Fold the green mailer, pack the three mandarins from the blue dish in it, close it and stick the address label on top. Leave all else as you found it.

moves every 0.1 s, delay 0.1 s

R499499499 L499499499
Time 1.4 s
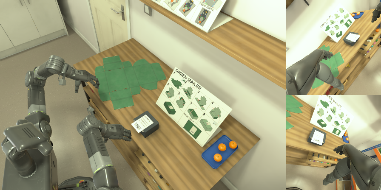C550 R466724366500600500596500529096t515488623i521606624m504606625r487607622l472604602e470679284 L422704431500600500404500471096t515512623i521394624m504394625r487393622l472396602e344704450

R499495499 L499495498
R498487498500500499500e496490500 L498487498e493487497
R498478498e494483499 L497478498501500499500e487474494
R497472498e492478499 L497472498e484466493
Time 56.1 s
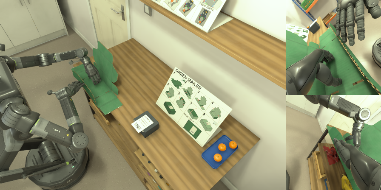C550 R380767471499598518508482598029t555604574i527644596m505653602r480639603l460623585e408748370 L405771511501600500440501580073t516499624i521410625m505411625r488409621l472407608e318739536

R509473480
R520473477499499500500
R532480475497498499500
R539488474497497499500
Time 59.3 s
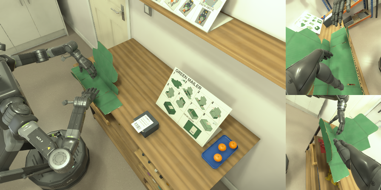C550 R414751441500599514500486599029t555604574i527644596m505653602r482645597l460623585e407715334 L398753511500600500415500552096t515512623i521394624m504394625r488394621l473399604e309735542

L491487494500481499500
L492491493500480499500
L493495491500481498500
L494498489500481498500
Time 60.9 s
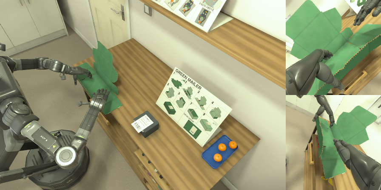C550 R436758444493599515497485599029t555604574i527644596m505653602r482645597l460623585e412723345 L393761497514599506410516460096t515512623i521394624m504394625r488394621l473399604e308748534

R553516507500497503500 L502530503
R552516507500497503500 L502521502
R551517508501497503500 L501517501
R545518512500498503500 L500515501
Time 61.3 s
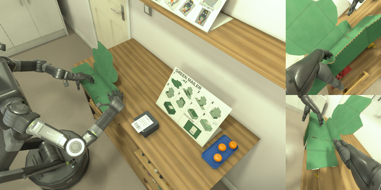C550 R457765447487598515493484598029t555604574i527644596m505653602r482645597l460623585e418729362 L394773498517598508410519461096t515512623i521394624m504394625r488394621l473399604e303752533

R535520517500498502500 L499512501499500500500
R512521527 L499508501497500507500
R493522535 L500504502494500514500
R483516534 L501502502493500516500i500501501m501502502
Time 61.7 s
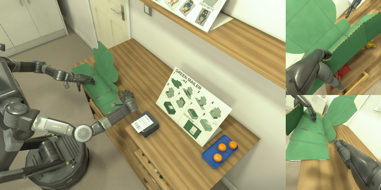C550 R468772454483597515491483598029t555604574i527644596m505653602r482645597l460623585e420730377 L394775498517598507410519461096t515512623i521394624m504392624r488394621l473399604e303753532

R483509526 L500503502494500514500i500500501m501502503
R489502514 L499506502495500510500m501502503
L499508501
Lm500502503
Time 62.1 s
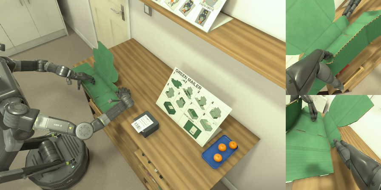C550 R462777464484598515491484598029t555604574i526644596m505653602r482645597l460623585e419734381 L395772499505600502409505460096t515512623i521395624m504393624r488394621l473399604e308750532

hold
R500500501500500501500 Lm500502503
L498510501498500506500
R500499501500500500500 Lm501502502
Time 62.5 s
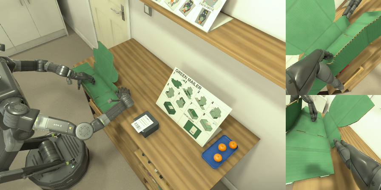C550 R461777464483597515491483598029t555604574i526644596m505653602r482645597l460623585e419734381 L395772498505600502409506460096t515512623i521396625m504393625r488394621l473399604e309750532

hold
hold
R496500496e500498489
R491499490500501500500
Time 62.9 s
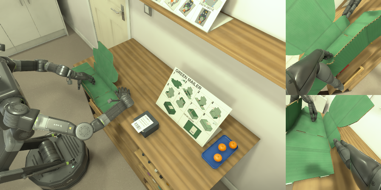C550 R461777464483597515491483598029t555604574i526644596m505653602r482645597l460623585e419734381 L395772499505600502409505460096t515512623i521396625m504393625r488394621l473399604e309750532

R488498486500502500500 Lm500502502
R487496487500502500500
R487495488500502500500
R487495488500502501500
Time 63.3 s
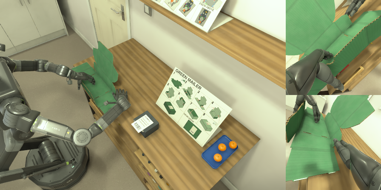C550 R456776459484598515494483598029t555604574i526644596m505653602r482645597l460623585e418734372 L395772498505600502409505460096t515512623i521396625m504393625r488394621l473399604e309750532

R486496489500502501500i501499501
R485496490500502500500
R484497491500503500500
R483498491500503500500i502500500
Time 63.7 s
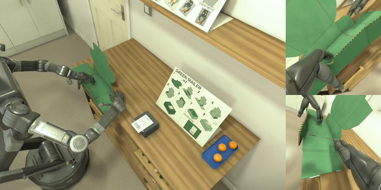C550 R450774453485597516498483599029t555604574i526643597m505653602r482645597l460623585e415733360 L395772498505600502409505460096t515512623i521396625m504393625r488394621l473399604e309750532

R481498493500503500500 Lm500503501
R480499496500503500500
R479499498500503501500
R480498500500503500500i502500500
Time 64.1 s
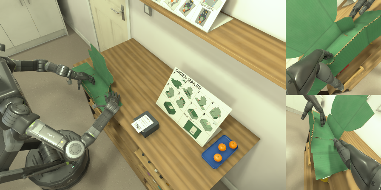C550 R443774451485597517502483599029t555604574i526643597m505653602r482645597l460623585e413732354 L395772498504600502409505460096t515512623i521396625m504393625r488394621l473399604e309750532

R479498503500503500500
R479498506500503500500 Lm501503502
R481498508500503500500
R483498510500503500500
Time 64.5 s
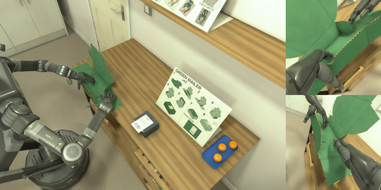C550 R435773452486597517507483598029t555604574i527643597m505653602r482645597l460623585e411731350 L395772498504600502409505460096t515512623i521396625m504393625r488394621l473399604e309750532

R484497513500503500500
R485497515500503500500i502501499
R488496517500503500500e504501508
R491496518500504500500i501501499 Lm501504503
